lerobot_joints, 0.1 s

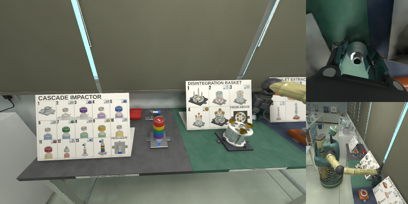R joints 124 60 50 77 -72 -84 27, 800 -603 19, 0 -1 -100, -29 -96 0, 54. Torso joints 398. Base. Camera 140 11 471, 85 12 -51, 14 -99 0
{"j1.pos": 124.0, "j2.pos": 59.5, "j3.pos": 49.9, "j4.pos": 77.0, "j5.pos": -72.1, "j6.pos": -84.2, "j7.pos": 27.4, "grip.pos": 48, "t1.pos": 397.5, "forward.pos": 0.0, "left.pos": 0.0, "turn_left.pos": 0.0}

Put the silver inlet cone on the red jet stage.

{"j1.pos": 124.5, "j2.pos": 59.4, "j3.pos": 49.9, "j4.pos": 76.8, "j5.pos": -71.9, "j6.pos": -84.7, "j7.pos": 27.3, "grip.pos": 40, "t1.pos": 397.8, "forward.pos": 0.1, "left.pos": 0.0, "turn_left.pos": 0.0}
